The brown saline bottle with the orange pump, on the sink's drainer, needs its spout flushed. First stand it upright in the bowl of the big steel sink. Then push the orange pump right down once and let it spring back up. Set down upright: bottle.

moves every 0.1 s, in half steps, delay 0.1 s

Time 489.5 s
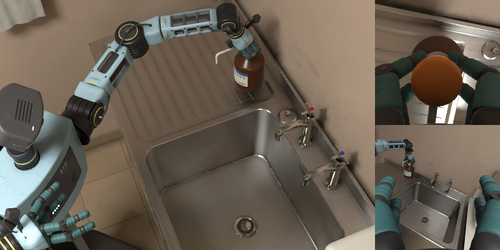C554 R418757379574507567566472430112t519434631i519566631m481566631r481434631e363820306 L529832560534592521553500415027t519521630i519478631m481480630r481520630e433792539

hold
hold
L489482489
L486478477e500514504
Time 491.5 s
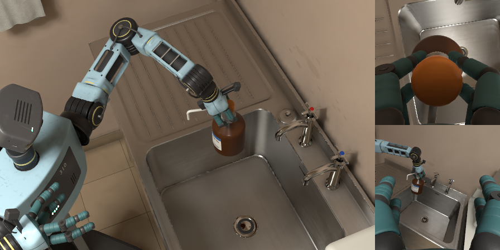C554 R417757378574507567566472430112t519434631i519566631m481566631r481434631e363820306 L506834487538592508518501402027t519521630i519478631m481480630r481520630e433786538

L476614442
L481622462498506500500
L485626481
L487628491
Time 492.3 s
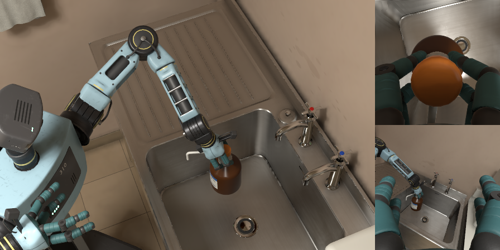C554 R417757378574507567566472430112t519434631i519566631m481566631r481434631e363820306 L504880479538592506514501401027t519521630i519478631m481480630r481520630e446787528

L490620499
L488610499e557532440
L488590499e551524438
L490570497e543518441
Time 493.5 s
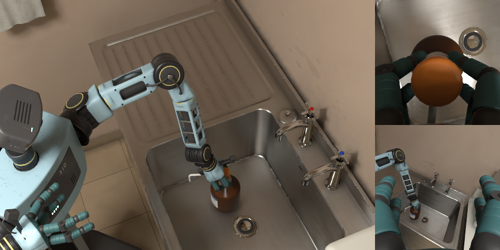C554 R417757378574507567566472430112t519434631i519566631m481566631r481434631e363820306 L504910478538593505513500401027t519521630i519478631m481480630r481520630e462792506

L496498502t500482493i500529487m500527487r500473487
Lt500494498i500510497m500510497r500490497
L496496502t500501500i500499500m500499500r500501500
L496492500t500503500i500497500m500497500r500503500
L498480500t500504500i500495500m500495500r500505500
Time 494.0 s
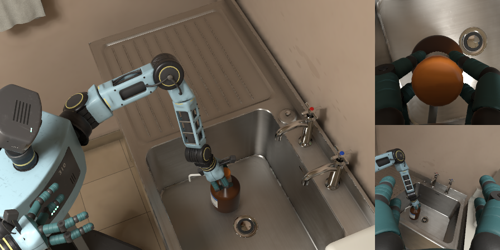C554 R417757378574507567566472430112t519434631i519566631m481566631r481434631e363820306 L504910478538592505513500401031t519523630i519476631m481478631r481522630e463792506

L498466500t499510500i500490500m500489500r500511500e494470496
L498442502t499510501m500488500r500512500e483454507
L498420502t499506501i500494500m500492500r500507500e472444522
L498402500i500498500m500497500e461436531
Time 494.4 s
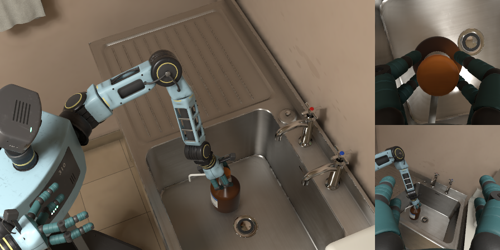C554 R417757378574507567566472430112t519434631i519566631m481566631r481434631e363820306 L504904478538592505513500401049t518533631i519468631m481468631r481532631e460785508

R498498502 L500398496e457444537
L512420479e475462514
L525450464
L529478458
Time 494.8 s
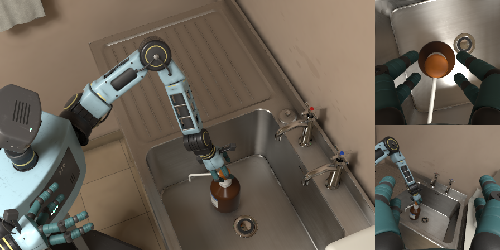C554 R417757378574507567566472430112t519434631i519566631m481566631r481434631e363820306 L505889477538592505513500401050t518533631i519467631m481466631r481533630e455778512

L527494464e518508475
L516500477e511510491
hold
hold
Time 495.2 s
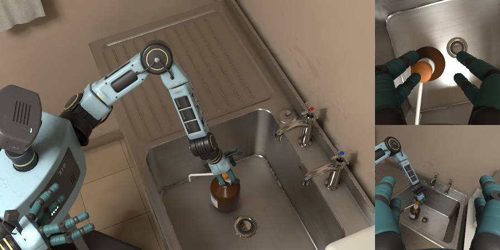C554 R417757378574507567566472430112t519434631i519566631m481566631r481434631e363820306 L509887471537593506514501401050t518533631i519467631m481466631r481533630e457779509

hold
hold
hold
hold
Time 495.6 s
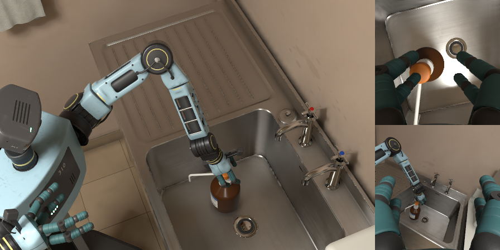C554 R417757378574507567566472430112t519434631i519566631m481566631r481434631e363820306 L509887471538592505513500401050t518533631i519467631m481466631r481533630e457779509

hold
L500500502
L502502504
L504502504
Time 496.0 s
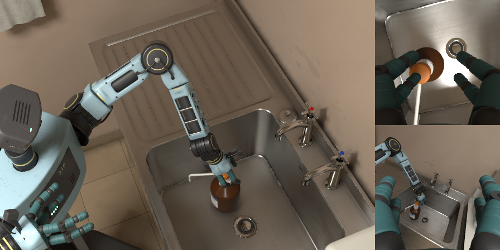C554 R417757378574507567566472430112t519434631i519566631m481566631r481434631e363820306 L509888471538592505513500401050t518533631i519467631m481466631r481533630e457780509

hold
hold
hold
L496504500
L494512498
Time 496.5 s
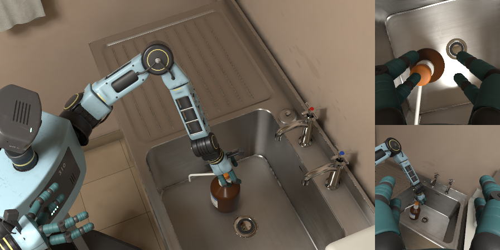C554 R417757378574507567566472430112t519434631i519566631m481566631r481434631e363820306 L510888471538592505513500401050t518533631i519467631m481466631r481533630e457780509

L492520495
L494526498
L496528500
L496528500
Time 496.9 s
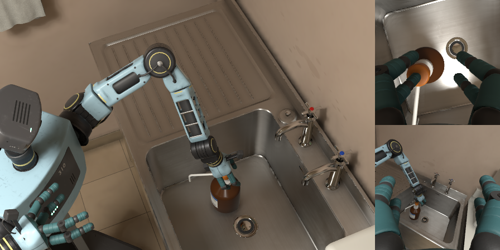C554 R417757378574507567566472430112t519434631i519566631m481566631r481434631e363819306 L509892471538592505513500401050t518533631i519467631m481466631r481533630e459782507

L496528500
L498528500m500501501r500500501
L498524502
L498520502
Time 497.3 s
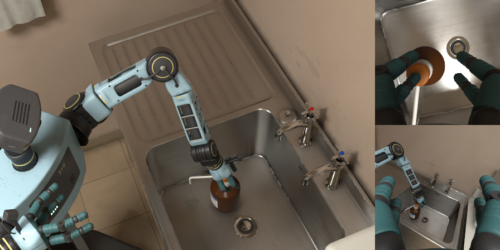C554 R417757378574507567566472430112t519434631i519566631m481566631r481434631e363820306 L509896471538592506513501401050t518533631i519467631m481466630r481533631e461785506

hold
hold
Lm500502502
hold
